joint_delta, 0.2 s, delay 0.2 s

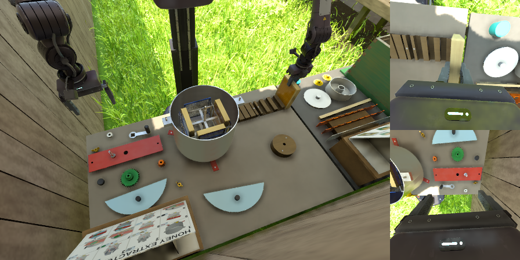R joints 118 58 -130 96 -74 13 111, 487 -365 430, 0 0 -100, 23 -97 0, 110. L joints 65 84 -123 84 -32 2 101, 264 549 163, 0 0 -100, -15 99 0, 23. Torso joints 918. Base. Camera 957 -88 945, -52 7 -85, 16 99 -1

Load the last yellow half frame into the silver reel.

R500500500500500500499500 L551586560587390464460477 B500500500
